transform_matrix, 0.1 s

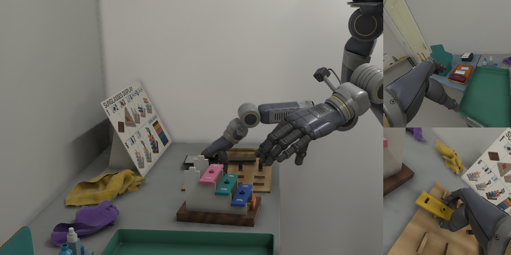R 559 -294 831, 3 -1 -100, 96 -27 3, 40, tips 15 18 124, 23 73 125, 6 74 125, -10 40 66, -21 39 59. L 512 351 1100, 46 -15 -87, -80 -49 -34, 96, tips 15 12 123, 21 -106 124, 4 -106 125, -13 -107 122, -28 -104 102. Base. Camera 791 1337 1438, -10 -96 -26, -99 11 -4
right matrix: 0.267 0.963 0.028 0.559 0.964 -0.267 -0.009 -0.294 -0.002 0.029 -1.000 0.831; gripper: 0.040; thumb: 0.015 0.018 0.124; index: 0.023 0.073 0.125; middle: 0.006 0.074 0.125; ring: -0.010 0.040 0.066; little: -0.021 0.039 0.059
left matrix: 0.379 -0.801 0.463 0.512 -0.856 -0.493 -0.152 0.351 0.350 -0.339 -0.873 1.100; gripper: 0.096; thumb: 0.015 0.012 0.123; index: 0.021 -0.106 0.124; middle: 0.004 -0.106 0.125; ring: -0.013 -0.107 0.122; little: -0.028 -0.104 0.102
base: 0.000 0.000 0.000

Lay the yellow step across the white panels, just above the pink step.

right matrix: 0.268 0.963 0.028 0.559 0.964 -0.268 -0.009 -0.294 -0.001 0.029 -1.000 0.831; gripper: 0.033; thumb: 0.015 0.022 0.124; index: 0.023 0.068 0.125; middle: 0.006 0.069 0.125
left matrix: 0.379 -0.801 0.463 0.512 -0.856 -0.494 -0.152 0.351 0.350 -0.339 -0.873 1.100
